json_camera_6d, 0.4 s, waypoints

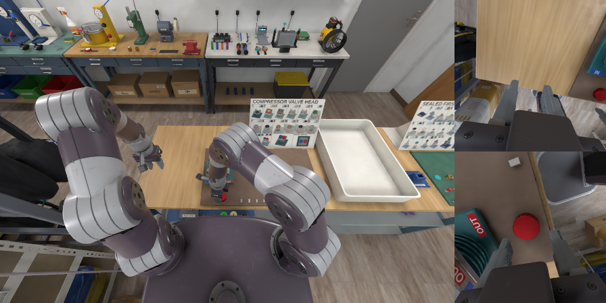R -39 209 817, 1 57 82, -15 81 -57, 60. L -318 63 743, 0 56 83, 100 -3 2, 37. Base. Head 0 55. Camera 861, 0 -57 -82
{"right": {"position": [-0.039, 0.209, 0.817], "rotation": [0.989, 0.118, -0.091, -0.149, 0.810, -0.568], "gripper": 0.060}, "left": {"position": [-0.318, 0.063, 0.743], "rotation": [-0.039, -0.828, 0.559, 0.999, -0.033, 0.021], "gripper": 0.037}, "base": [0.000, 0.000, 0.000], "head": [0.002, 0.960]}

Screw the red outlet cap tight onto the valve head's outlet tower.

{"right": {"position": [-0.037, 0.222, 0.848], "rotation": [0.987, 0.134, -0.093, -0.163, 0.802, -0.575], "gripper": 0.060}, "left": {"position": [-0.318, 0.063, 0.743], "rotation": [-0.039, -0.828, 0.559, 0.999, -0.033, 0.021], "gripper": 0.037}, "base": [0.000, 0.000, 0.000], "head": [0.000, 0.960]}
